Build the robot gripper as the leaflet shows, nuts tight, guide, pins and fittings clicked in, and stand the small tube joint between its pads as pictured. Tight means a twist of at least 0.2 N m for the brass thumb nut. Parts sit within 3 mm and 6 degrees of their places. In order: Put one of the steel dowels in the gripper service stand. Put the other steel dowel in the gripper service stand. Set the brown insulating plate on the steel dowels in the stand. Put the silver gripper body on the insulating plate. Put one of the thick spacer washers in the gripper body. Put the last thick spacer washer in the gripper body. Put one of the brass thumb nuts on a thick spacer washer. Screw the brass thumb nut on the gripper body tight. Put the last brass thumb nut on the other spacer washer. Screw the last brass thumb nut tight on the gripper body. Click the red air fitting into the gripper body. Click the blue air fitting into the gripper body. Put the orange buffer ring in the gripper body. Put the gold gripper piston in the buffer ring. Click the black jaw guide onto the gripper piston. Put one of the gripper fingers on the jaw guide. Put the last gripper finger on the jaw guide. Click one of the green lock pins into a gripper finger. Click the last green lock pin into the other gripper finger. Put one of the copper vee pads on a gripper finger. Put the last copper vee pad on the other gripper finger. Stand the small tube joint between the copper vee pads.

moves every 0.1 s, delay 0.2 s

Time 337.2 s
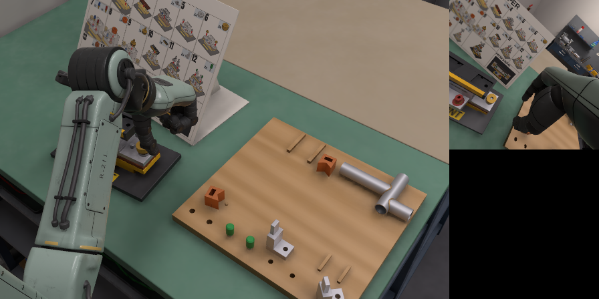C548 R467669412501600500556500583023t520526649i520584650m508552589r486549579e439647308

R530505479t500499500i500498500m500500501r500499500
R530505479500501500500t500501500m500500501
R529504479500502499500t500508498i501493498m500500499r500500499
R529504479t500501500i500501500m500501500r500501500
R530505478500501500500t500499501m500500501
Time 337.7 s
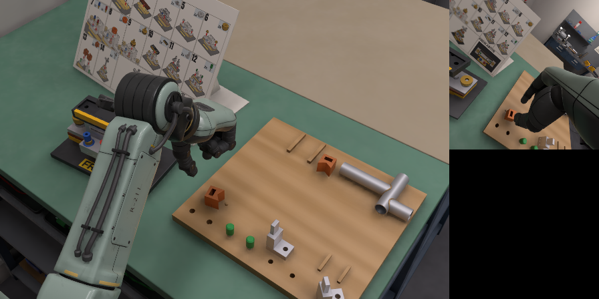C548 R483672400500600500558500581015t520532649i521578650m508552590r486548579e440649300

R530505479500502500500i499505501m500500501r500500501
R529505479
R529506479
R529506479500501500500
R528506480500502500500
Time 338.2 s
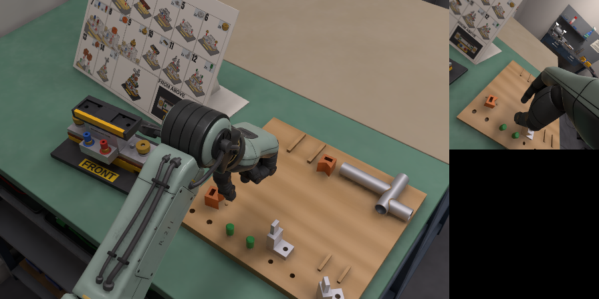C548 R499675389500600500560500580013t520533649i521579650m508553590r486549580e441649295

R525507482
R519507486
R512507491500501499500
R506505496
hold
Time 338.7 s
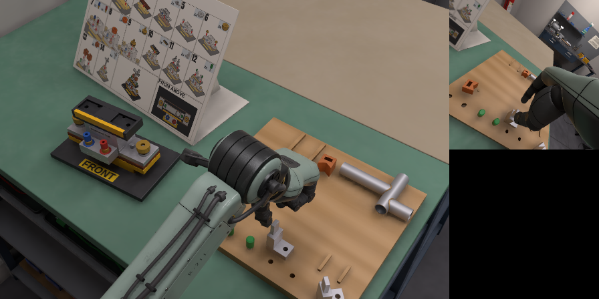C548 R513678378499600500561500579013t520533649i521579650m508553590r486548580e442649293

hold
R496506502
R494513503500501500500
R495517502
R498516500
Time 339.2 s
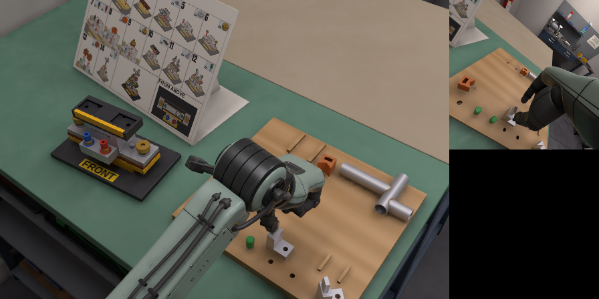C548 R514681377500600500562500578013t520533649i521579650m508553590r486548580e441649293

R499510499
hold
R500500500
Rt500504500i500499500
Rt500507499i501496500
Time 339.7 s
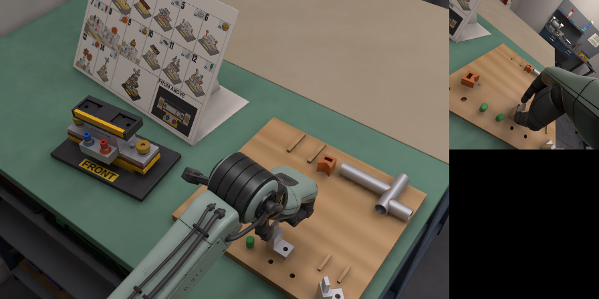C548 R513687378500600500563500578013t520533649i521579650m508553590r486548580e439649291

Ri500496500
Rt500505500i500496500
Ri500496500
Rt500503500i501496500
Rt500501500i500499500
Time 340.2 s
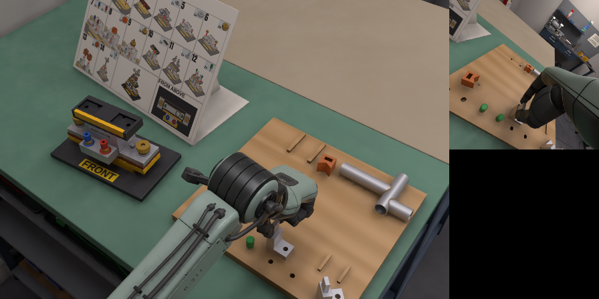C548 R513687378500600500563500578004t520540649i521574650m508552590r486548580e439649291

Rt500505498i500496498m500500499r500500499
Rt500510497i501491497m500499496r500500496
Rt501513496i502488496
Rm500500496r500500496
Rm500500496r500500497
Rm500500496r500500497
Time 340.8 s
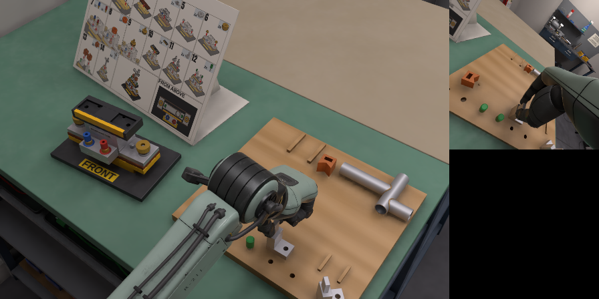C548 R513687378500600500563500578001t519542648i521572650m508552587r487549576e439649291

Rm500500496r500501497
Rm500500496r500501497
hold
R500497500m500500496r500501497
R500495500
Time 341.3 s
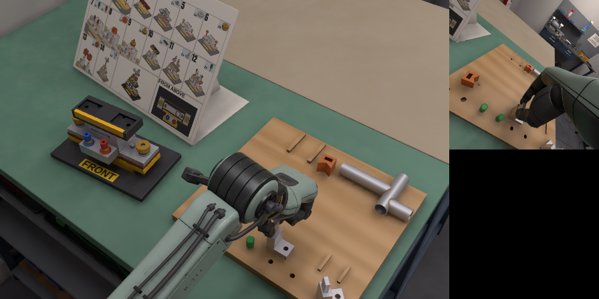C548 R513687378500600500563500578001t519542648i521572650m508552580r486549571e439649291

R500492500
R499489501m500502499r500502498
R495483504
R488479508
R477477516501499500500
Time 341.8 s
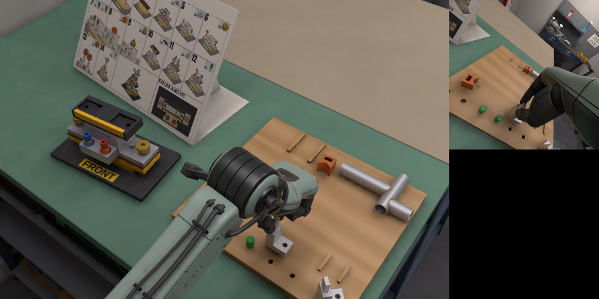C548 R513684378500600500563499578001t519542648i521572650m508553576r486551568e440649292

R468478523502498500500
R463480526502498500500
R461482527503499500500
R461483528503499501500
R461484528503498501500
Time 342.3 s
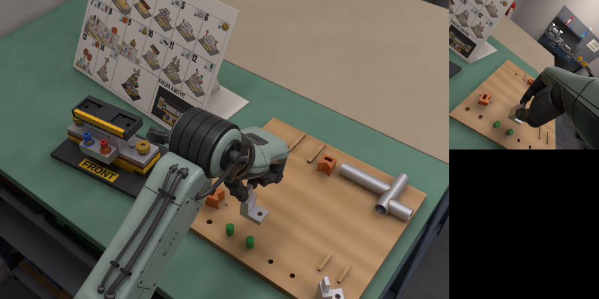C548 R499672388501600503561497579002t519542648i521572650m508554576r486552567e440649294

R461484528503498501500
R461483528503498501500
R461483527503498500500
R461484527503498500500
R461484528503498501500
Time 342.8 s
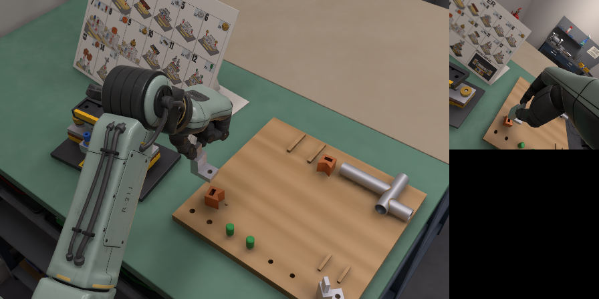C548 R478663404501600508559493580002t519542648i521572650m508554576r486552567e440649300

R461484528503498501500
R461484527502498501500
R461486527502498501500
R462492527503498500500t503512497
R465500525503499500500
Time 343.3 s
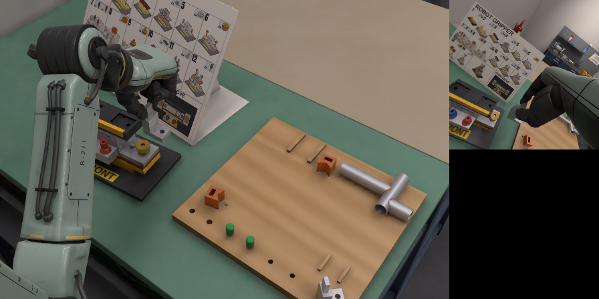C548 R456654419500599513557489582002t519542648i521572650m508554576r486552567e437646312

R475508517502499501500
R486513509
R495510503
R500504500501500500500
R501500499
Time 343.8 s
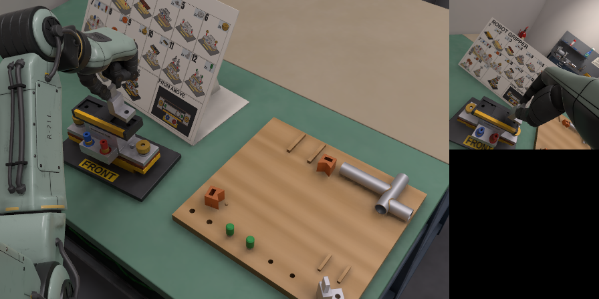C548 R440655431500599516555487582002t521542649i521572650m508554576r486552567e433644319

hold
R500500500500499500500
R499502500499498498500
R498504499498497496500
R498504499
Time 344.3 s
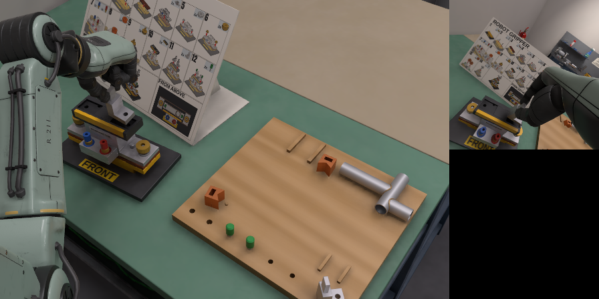C548 R440656431500599517555486583002t521542649i521572650m508554576r486552567e433645318

R499503499
R500502498
R501500497
R501499496
R501500496
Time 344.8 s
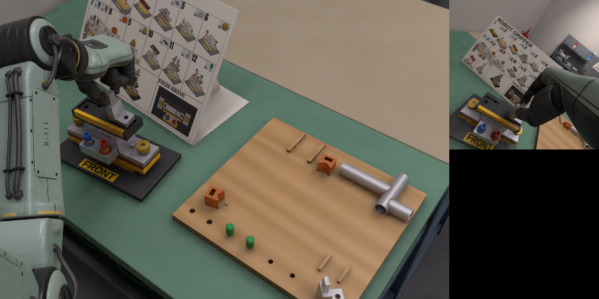C548 R440658430503599515552486584002t521542649i521572650m508554576r486552567e433645317

hold
R501501499
R501502499
R500502499t501512496
R500502502497500500500
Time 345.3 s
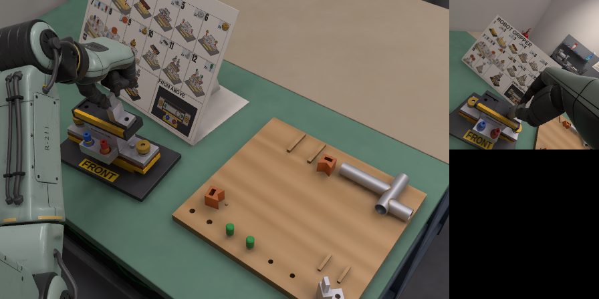C548 R440659429503599515552486584002t521542649i521572650m508554576r486552567e433645316

R500502504494500499500
R500502506493500499500
R499503508492500500500
R499503508492500500500
R500502506493500500500
